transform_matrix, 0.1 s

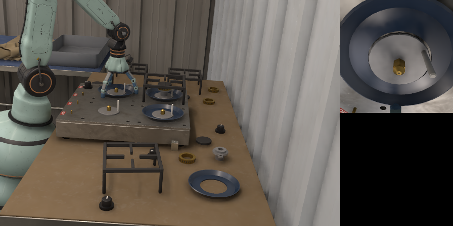R 240 160 91, -2 3 -100, 50 -87 -3, 142, tips 0 -77 147, 73 41 144, -73 41 144. Base. Camera 450 -1466 659, 1 93 -37, 100 2 7
matrix: 0.866 0.501 -0.016 0.240 0.501 -0.865 0.026 0.160 0.000 -0.030 -1.000 0.091; gripper: 0.142; thumb: 0.000 -0.077 0.147; index: 0.073 0.041 0.144; middle: -0.073 0.041 0.144
base: 0.000 0.000 0.000

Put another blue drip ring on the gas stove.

matrix: 0.866 0.501 -0.015 0.239 0.501 -0.865 0.026 0.160 0.000 -0.030 -1.000 0.091; gripper: 0.111; thumb: 0.000 -0.069 0.149; index: 0.062 0.035 0.148; middle: -0.062 0.035 0.148
